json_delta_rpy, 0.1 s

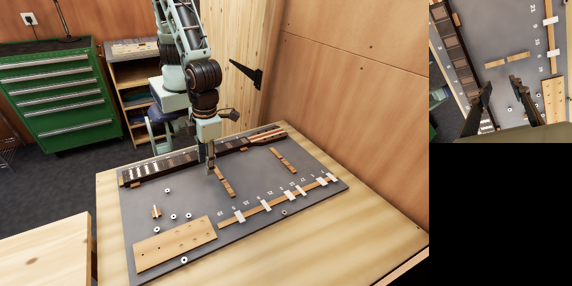R 448 -72 92, 0 -1 -100, 100 -5 0, 49. Base. Camera 879 -261 561, -69 35 -64, 46 89 -1

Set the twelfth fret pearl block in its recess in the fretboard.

{"arm": {"position": {"x": 13.4, "y": 17.3, "z": 0.2}}}
